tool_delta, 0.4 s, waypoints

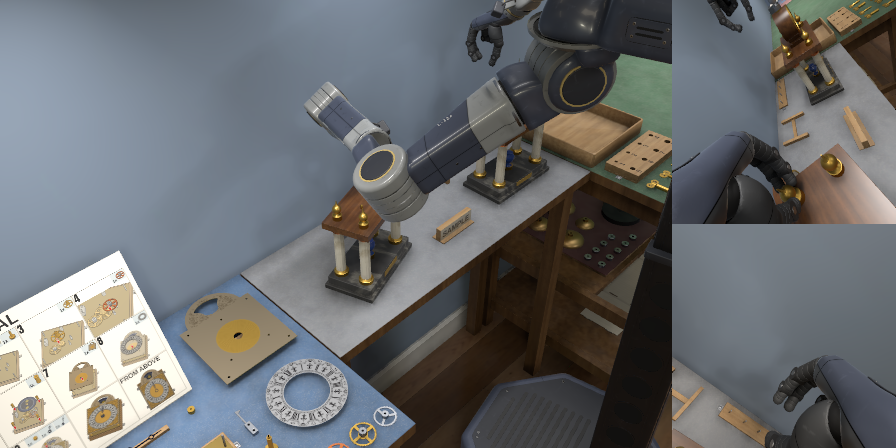R 300 755 1506, 0 100 1, -68 -1 73, 28, tips 15 25 125, 24 68 125, 6 68 125, -10 40 66, -21 39 59. L 15 852 1215, 0 100 -1, -54 -1 -84, 11, tips 17 -34 123, 23 -60 125, 6 -61 125, -10 -42 57, -22 -42 51. Base. Camera 1889, -4 63 77, 100 7 0

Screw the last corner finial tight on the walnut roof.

R500501500500500500501t500500500i500500500m500500500r500500500l500500500 L498500500501500597489t497490497i499505499m500506498r499499499l500500500 B500500500
